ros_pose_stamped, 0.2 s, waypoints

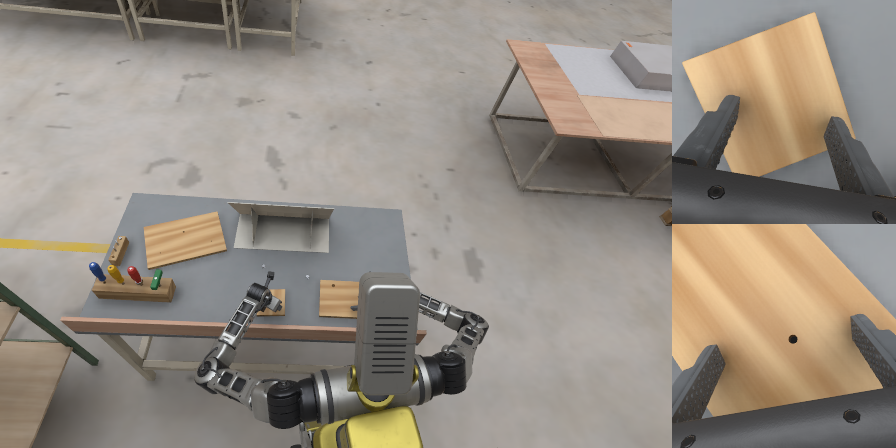R 470 -128 31, 36 43 -83, 77 -64 0, 102. L 497 229 37, 25 -21 -95, -65 -76 0, 69. Base. Camera -168 242 1437, 58 -20 -79, -20 -98 10
right_pose: {position: {x: 0.4699, y: -0.1282, z: 0.0314}, orientation: {x: -0.865, y: -0.407, z: -0.265, w: 0.125}}
right_gripper: {position: 0.1018}
left_pose: {position: {x: 0.4970, y: 0.2290, z: 0.0367}, orientation: {x: 0.925, y: -0.342, z: 0.155, w: 0.056}}
left_gripper: {position: 0.0690}
base: {forward: 0.0000, left: 0.0000, turn_left: 0.000}

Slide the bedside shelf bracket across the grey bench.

right_pose: {position: {x: 0.4919, y: -0.1801, z: 0.0167}, orientation: {x: -0.872, y: -0.404, z: -0.251, w: 0.118}}
right_gripper: {position: 0.1020}
left_pose: {position: {x: 0.5090, y: 0.2296, z: 0.0384}, orientation: {x: 0.911, y: -0.408, z: 0.056, w: 0.018}}
left_gripper: {position: 0.0901}
base: {forward: 0.0001, left: 0.0004, turn_left: 0.001}
